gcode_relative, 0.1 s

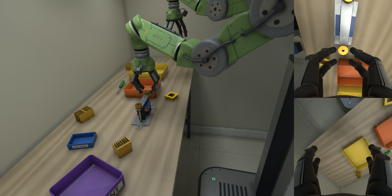R 408 -431 229, 0 0 -100, 55 84 0, 126, tips 18 -74 147, 18 74 147, -18 74 147, -18 -74 147. L 464 -30 95, 1 -7 -100, 100 9 0, 33, tips 18 24 147, 18 -25 146, -18 -24 147, -18 24 147. Base. Camera 212 621 435, 32 -81 -49, -95 -31 -11

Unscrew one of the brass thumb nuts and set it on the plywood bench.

T2 G91 G1 X-3.5 Y1.0 Z-0.2 A0.0 B0.0 C-12.5 S32.7
